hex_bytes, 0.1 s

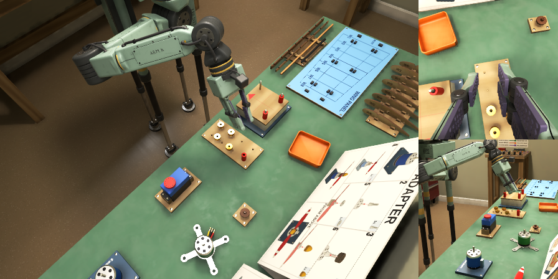R 43 656 468, 33 84 -44, -80 0 -59, 26. Camera 1648, -7 85 53, 100 8 0

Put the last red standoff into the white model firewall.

8098638D57DF7ED851C7A
